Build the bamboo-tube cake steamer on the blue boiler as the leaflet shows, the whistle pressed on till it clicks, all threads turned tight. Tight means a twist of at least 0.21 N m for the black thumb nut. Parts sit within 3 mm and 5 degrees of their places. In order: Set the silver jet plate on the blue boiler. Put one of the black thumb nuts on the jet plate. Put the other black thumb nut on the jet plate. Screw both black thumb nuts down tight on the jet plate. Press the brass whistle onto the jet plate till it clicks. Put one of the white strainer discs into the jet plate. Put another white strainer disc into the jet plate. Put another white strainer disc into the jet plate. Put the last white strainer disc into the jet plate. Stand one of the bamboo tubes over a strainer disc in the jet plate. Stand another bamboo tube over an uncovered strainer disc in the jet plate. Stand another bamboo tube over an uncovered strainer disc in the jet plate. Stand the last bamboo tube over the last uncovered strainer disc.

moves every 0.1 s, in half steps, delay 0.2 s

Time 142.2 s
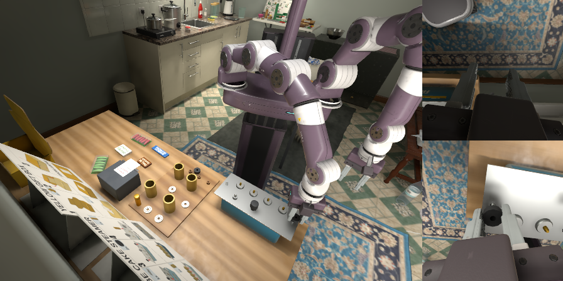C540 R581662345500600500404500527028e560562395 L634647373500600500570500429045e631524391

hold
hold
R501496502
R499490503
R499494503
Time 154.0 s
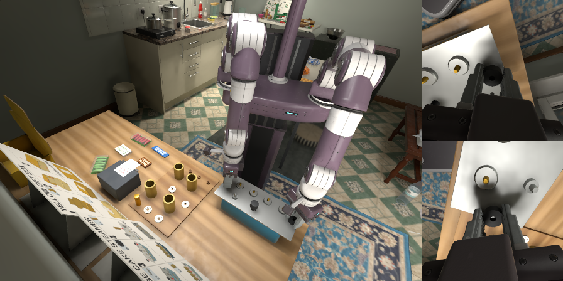C540 R527664384500600500482500402029e528541402 L579665345500600500528500404028e594549377

R498502501500616500500 L499502503500616500500
R499502503499616498500 L499502503500616500500
R499502503499616498500 L499502503500614500500
R499502503500616500500 L499502503500614500500
R499502503500614500500 L499502503500614500500
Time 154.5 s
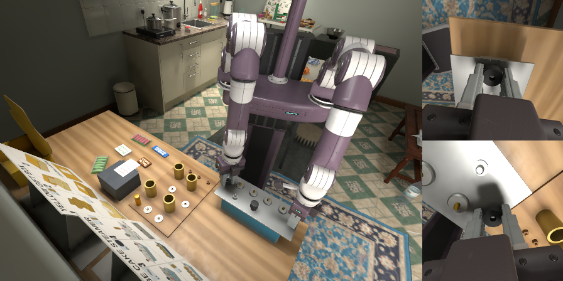C540 R527665384500600500404500473029e527542402 L579665345500600500427500432028e594549377

R501500502499614498500 L499502503500614500500
R501500502499616498500 L499502503500616500500
R501500502499616498500 L499502503500616500500
R501500502499616498500 L499502503500614500500
R501500502499616498500 L499502503500614500500
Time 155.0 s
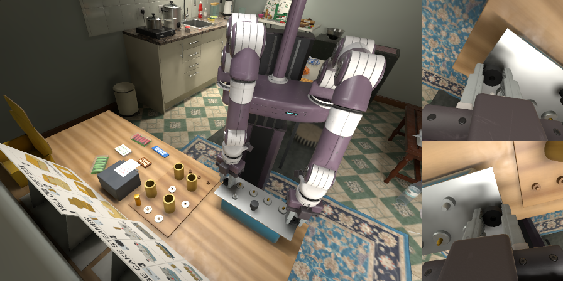C540 R527665384500600500441500581029e527542401 L579665345500600500410500544028e594549377

R501500502499616498500 L499502503500614500500
R501500502499616498500e501492509 L499502503500614500500e500494500
R501500502500616500500 L499502503500614500500
R501500502500616500500 L499502503500614500500
R501500502498614501500 L501502502500614500500
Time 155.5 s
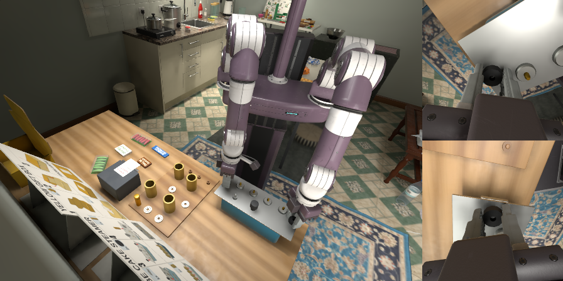C540 R527665384500600500536499593029e527542401 L579665345500600500487500599028e594549377

R503500501500606500500 L501502502500614500500
R503500501499566498500 L501502502500616500500
R501500502498524501500 L499502503500616500500
L499502503500614500500
L499502503500606500500
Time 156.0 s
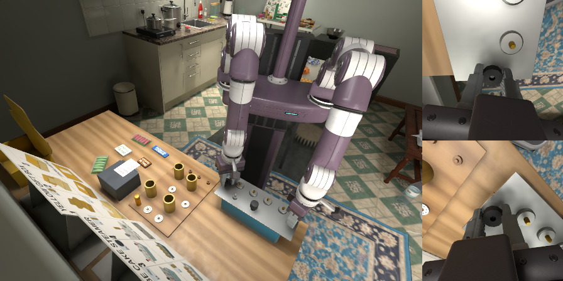C540 R527665384500600500597500525029e527542401 L579665345500600500583500556028e594549377

L499502503500566500500
L499502503500522500500
hold
hold
L501502502500500500500
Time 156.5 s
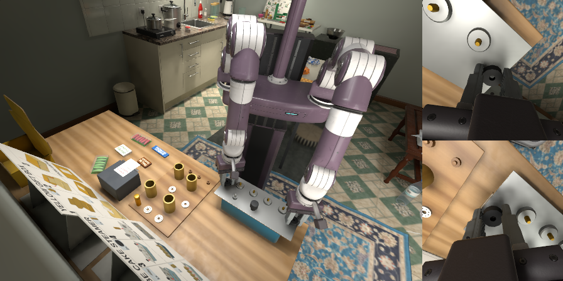C540 R527665384500600500597500523028e528542401 L579665345500600500599500486028e594549377

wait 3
R501500502500500500510 L501502502500500500510
R501500502500500500509 L501502502500500500509
R501502502
hold
R501502502500482500500 L498500501500480500500
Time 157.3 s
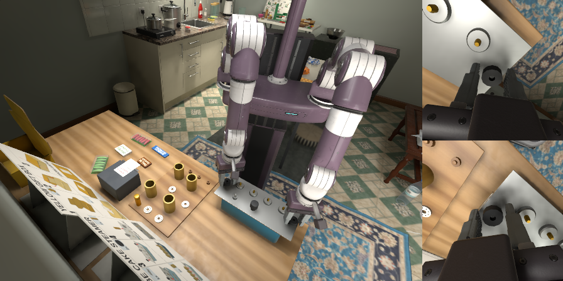C540 R527665384500600500597500523037e528541401 L579665345500600500599500486037e594549377

R499502503500436500500 L498500501500436500500
R498502501500400500500 L499502503500400500500
R500502500500388500500 L501502502499386498500
R501502502500384500500 L501500502499384498500
R501502502500384500500 L501500502500386500500
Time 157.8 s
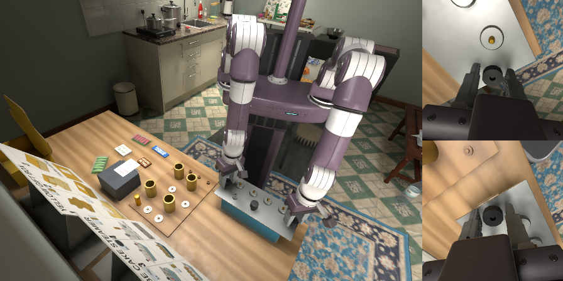C540 R527665384500600500579500562037e527542401 L579665345500600500596500529037e594549377

R499500503500386500500 L499502503500386500500
R499500503500386500500 L498502501500386500500
R501502502500386500500 L501502502500386500500
R501502502498386501500 L501502502500386500500
R501502502498384501500 L501500502500384500500
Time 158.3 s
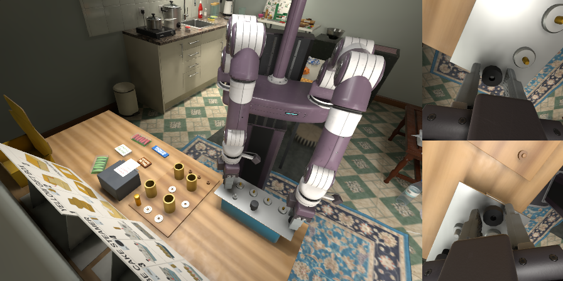C540 R527665384500600500481500598037e527541401 L579665345500600500517500598037e594549377

R501502502501384502500 L501500502500384500500
R501502502501386502500 L499502503500386500500
R499502503500386500500 L499502503500386500500
R498502501500386500500 L501502502500386500500
R500500500500386500500 L501500502500386500500
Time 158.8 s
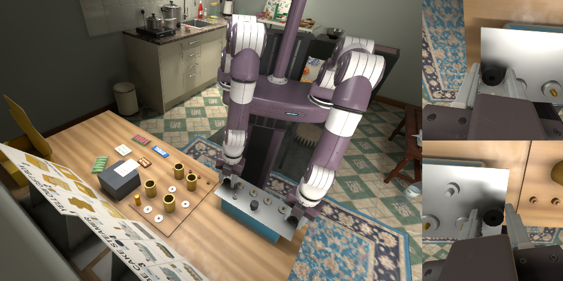C540 R527665384500600500404500527037e528542401 L579665345500600500420500560037e594549377

R501500502500386500500 L501500502498386501500
R501502502499384503500 L501502502498386501500
R501502502499384503500 L499502503500384500500
R501502502500386500500 L498502501500384500500
R498502501500386500500 L500500500500386500500
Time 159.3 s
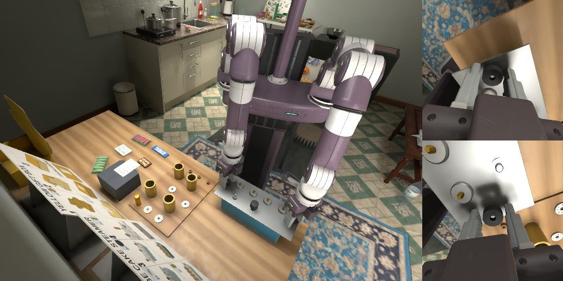C540 R527665384500600500432500426037e528541401 L579665345500600500410500456037e594549377

R498502501500386500500 L501500502500386500500
R501500502500386500500 L501502502498386501500
R502500503498386501500 L499502503498386501500
R502502503498384501500 L499500503500386500500
R501502502500384500500 L501500502500386500500
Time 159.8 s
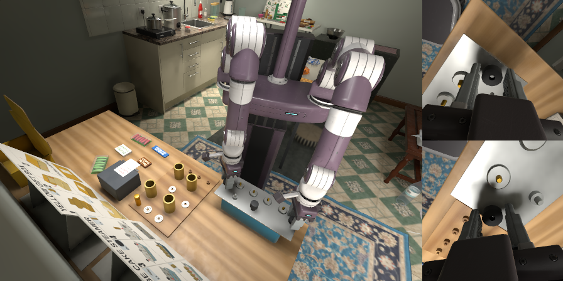C540 R527665384500600500535500406037e527541400 L579665345500600500499500400037e594549377

R498502501500404500500 L501502502500404500500
R498502501498450501500 L501502502500448500500
R501502502498486501500
hold
hold
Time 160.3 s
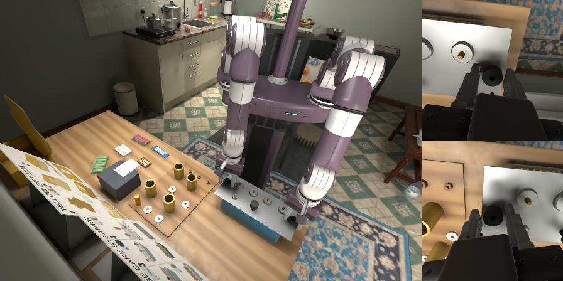C540 R527665384500600500595500468037e527541400 L579665345500600500577500436037e594549377

Re500494512 Le500494500
hold
hold
L498500501
hold
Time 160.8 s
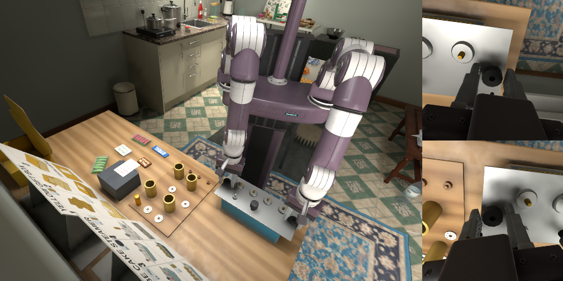C540 R527665384500600500595500468037e528542402 L579665345500600500577500436037e594549377

hold
R499500503
hold
hold
hold
hold
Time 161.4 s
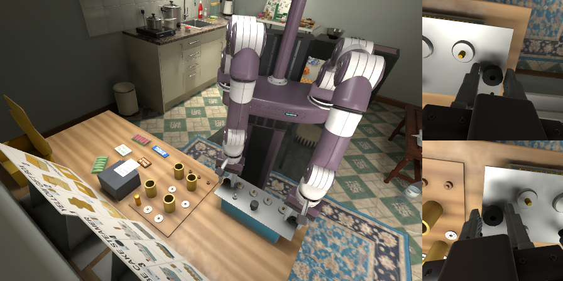C540 R527665384500600500595500468037e528541402 L579665345500600500577500436037e594549377

hold
hold
R501500502500500500486 L501502502500500500485
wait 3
R501502502500526500492 L499500503498526501500
R501502502500572500500 L499500503498572501492
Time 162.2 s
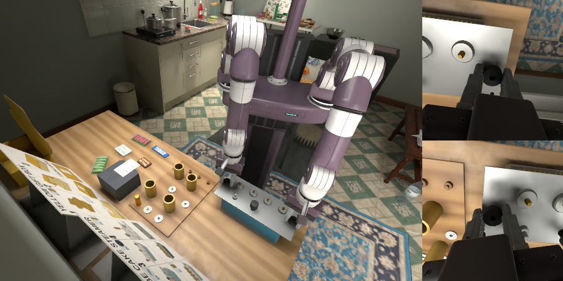C540 R527665384500600500595500468029e528541402 L579665345500600500577500436029e594549377

R501502502500604500500 L499500503500604500500
R501502502499614498500 L499500503500614500500
R501502502499616498500 L501500502500614500500
R501502502499616498500 L501500502500614500500
R499502503499614498500 L501500502500614500500
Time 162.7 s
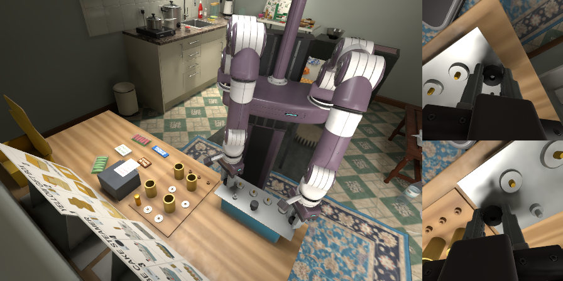C540 R527665384500600500543500410029e528541402 L579665345500600500507500400029e594549377

R499502503499614498500 L501500502500616500500
R499502503500616500500 L501500502498616501500
R499502503500616500500 L501500502498614501500
R499502503499614498500 L501500502500614500500
R499502503500614500500 L500500500500614500500
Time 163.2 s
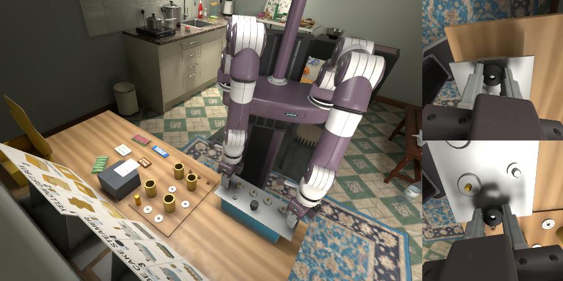C540 R527665384500600500439500421029e528541402 L579665345500600500414500449029e594549377

R499502503500616500500 L500500500498616501500
R499502503499616498500 L500500500498616501500
R499502503500614500500 L498500501500614500500
R501502502500614500500 L498500501500614500500
R501502502499614498500 L498500501500614500500
